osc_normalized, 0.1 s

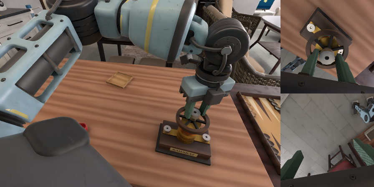R 14 -527 1052, 0 0 -100, 0 100 0, 110. L 490 92 981, 1 -1 -100, 79 -61 1, 37. Base. Head 40 42. Camera 189 53 1287, 57 47 -67, 64 -77 0

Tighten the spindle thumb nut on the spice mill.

[0.000, 0.000, 0.000, 0.000, 0.000, 0.000, -1.00, 0.000, -0.001, 0.000, 0.009, 0.006, 0.330, 0.33, 0.000, 0.000, 0.000, 0.000, 0.000]
